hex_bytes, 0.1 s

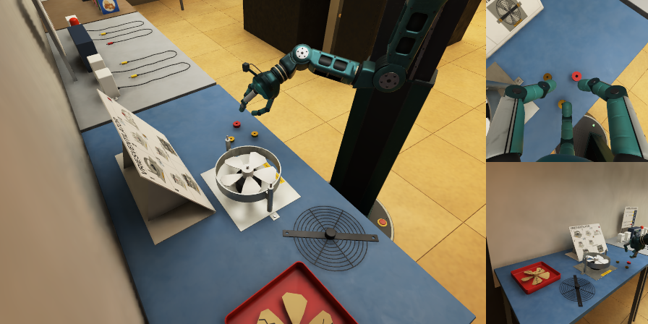R -6 597 841, -57 81 12, 61 32 73, 42, tips 0 -29 152, 25 15 152, -25 15 153. Base. Camera 717, -3 72 69, 100 4 0

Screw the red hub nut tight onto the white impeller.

82E84E84B81E83581EB6E800800800800800800800800800800800800
